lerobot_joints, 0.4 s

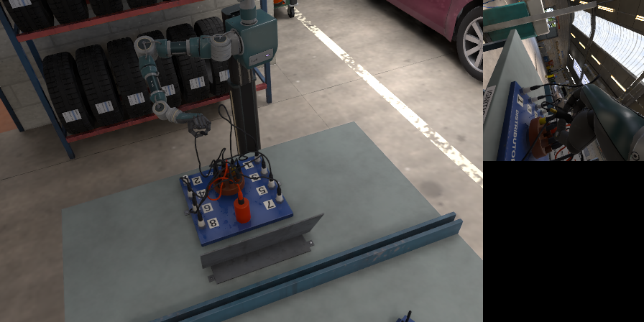R joints 77 120 -107 111 11 44 23, 358 -424 147, 78 10 -62, 31 80 52, 4, tips 18 32 107, 18 58 109, 6 45 62, -10 43 56, -22 42 51. Torso joints 729. Base. Camera 1709 -874 1283, -67 30 -68, 48 87 -9
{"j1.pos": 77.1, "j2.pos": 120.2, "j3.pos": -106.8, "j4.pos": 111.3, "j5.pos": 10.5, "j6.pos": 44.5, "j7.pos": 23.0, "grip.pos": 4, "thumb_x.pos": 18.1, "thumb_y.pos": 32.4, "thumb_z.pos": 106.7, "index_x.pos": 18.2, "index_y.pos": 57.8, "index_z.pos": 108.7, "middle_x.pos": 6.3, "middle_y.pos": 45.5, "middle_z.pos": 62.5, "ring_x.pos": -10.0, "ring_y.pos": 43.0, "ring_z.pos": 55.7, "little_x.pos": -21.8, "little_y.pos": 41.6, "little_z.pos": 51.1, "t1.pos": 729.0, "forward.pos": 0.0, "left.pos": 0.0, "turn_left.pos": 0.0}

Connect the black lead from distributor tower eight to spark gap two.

{"j1.pos": 79.1, "j2.pos": 114.3, "j3.pos": -107.0, "j4.pos": 97.9, "j5.pos": 3.9, "j6.pos": 54.6, "j7.pos": 12.2, "grip.pos": 0, "thumb_x.pos": 17.6, "thumb_y.pos": 37.5, "thumb_z.pos": 103.6, "index_x.pos": 20.2, "index_y.pos": 46.8, "index_z.pos": 101.9, "middle_x.pos": 6.3, "middle_y.pos": 45.6, "middle_z.pos": 62.5, "ring_x.pos": -10.1, "ring_y.pos": 43.3, "ring_z.pos": 55.5, "little_x.pos": -21.4, "little_y.pos": 41.6, "little_z.pos": 51.1, "t1.pos": 729.0, "forward.pos": 0.2, "left.pos": 0.0, "turn_left.pos": 0.0}
